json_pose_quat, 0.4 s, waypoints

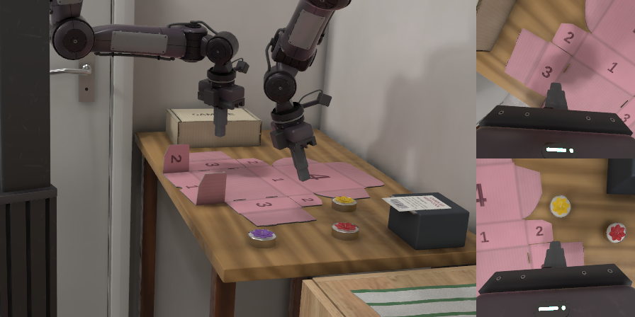R 473 -142 77, 30 -13 -95, -20 -98 7, 0. L 458 170 98, 8 8 -99, 27 -96 -5, 0. Base. Camera -569 -1399 581, 55 79 -28, 83 -55 6
{"right": {"position": [0.473, -0.142, 0.077], "rotation": [0.050, 0.982, -0.093, 0.155], "gripper": 0.000}, "left": {"position": [0.458, 0.170, 0.098], "rotation": [0.033, -0.989, -0.137, -0.046], "gripper": 0.000}, "base": [0.000, 0.000, 0.000]}

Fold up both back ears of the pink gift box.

{"right": {"position": [0.492, -0.157, 0.023], "rotation": [0.065, 0.980, -0.093, 0.166]}, "left": {"position": [0.521, 0.215, 0.088], "rotation": [0.033, -0.992, -0.018, -0.124]}}
